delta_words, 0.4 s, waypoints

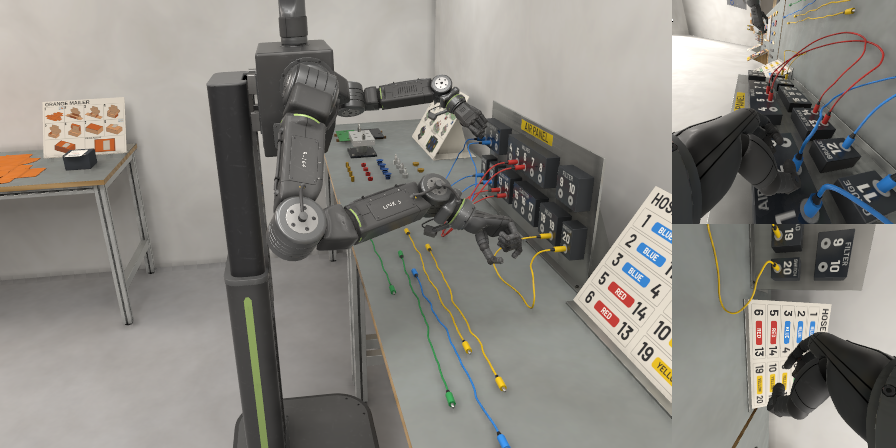R 318 514 1016, 37 68 -64, 90 -7 44, 13, tips 14 22 91, 14 57 92, 6 37 62, -8 34 56, -18 33 51. L 427 454 1747, 63 78 0, -8 6 99, 14, tips 14 -21 91, 14 -58 91, 5 -37 62, -8 -34 55, -18 -33 50. Base. Camera 687, -2 38 92, 100 5 0

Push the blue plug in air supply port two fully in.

R right 0 close 1t500499500i500500500m500500500r500500500l500500501 L right 11 down 11 away 3 tipaway 0 close 1t500500500i500500501m500501500r500500501l500500500
